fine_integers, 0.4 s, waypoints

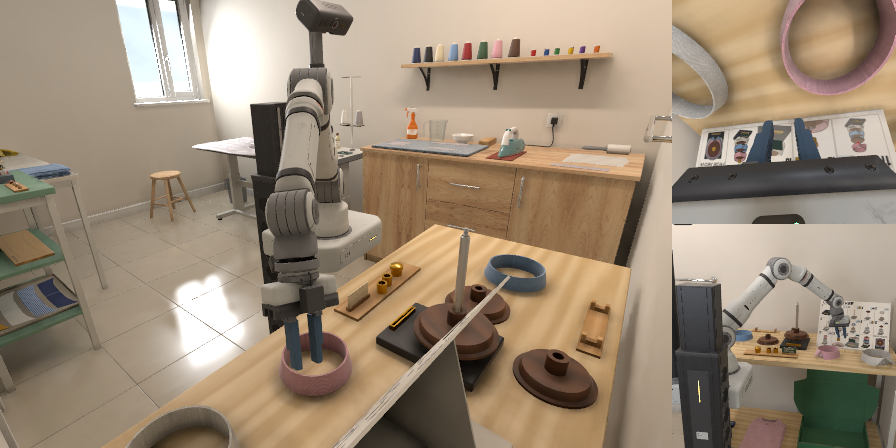R 460 -567 104, 27 -25 -93, 31 94 -16, 26. Base. Camera 774 -897 500, -56 74 -36, 80 59 -3
45969,-56664,10406,4017,27825,-3066,2565,0,0,0

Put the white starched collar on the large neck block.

44017,-66836,8007,9793,23993,-1746,2565,20,-1,2
